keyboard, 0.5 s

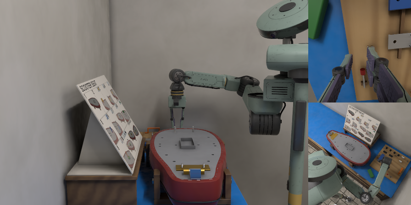R 110 358 1600, 0 100 0, -99 0 14, 26. Base. Camera 451, 0 15 99, 100 2 0

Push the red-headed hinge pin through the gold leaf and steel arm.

> d1 f20 w46 q5
